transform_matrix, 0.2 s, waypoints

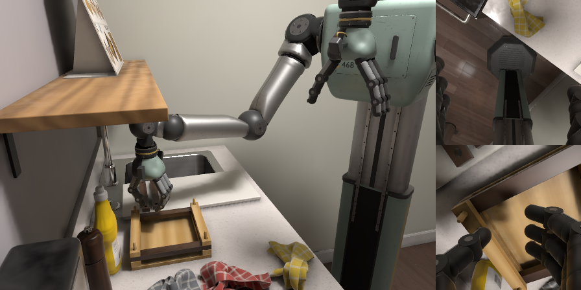R 634 -365 1007, 0 1 -100, -60 80 1, 35, tips 0 -28 144, 23 26 147, 0 25 147, -23 26 147. L 406 63 1327, 0 0 -100, 0 -100 0, 126, tips 0 76 145, 23 -74 147, 0 -74 147, -23 -74 147. Base. Camera 1057 343 1465, -66 -67 -33, -71 70 -1
right matrix: -0.803 -0.596 0.003 0.634 -0.596 0.803 0.009 -0.365 -0.008 0.005 -1.000 1.007; gripper: 0.035; thumb: 0.000 -0.028 0.144; index: 0.023 0.026 0.147; middle: 0.000 0.025 0.147; ring: -0.023 0.026 0.147
left matrix: 1.000 0.001 -0.002 0.406 0.001 -1.000 0.001 0.063 -0.002 -0.001 -1.000 1.327; gripper: 0.126; thumb: 0.000 0.076 0.145; index: 0.023 -0.074 0.147; middle: 0.000 -0.074 0.147; ring: -0.023 -0.074 0.147
base: 0.000 0.000 0.000

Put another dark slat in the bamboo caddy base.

right matrix: -0.886 -0.463 -0.002 0.624 -0.463 0.886 0.002 -0.370 0.001 0.003 -1.000 1.008; gripper: 0.036; index: 0.023 0.027 0.146; middle: 0.000 0.027 0.146; ring: -0.023 0.026 0.146
left matrix: 1.000 0.001 -0.001 0.406 0.001 -1.000 0.001 0.063 -0.001 -0.001 -1.000 1.327
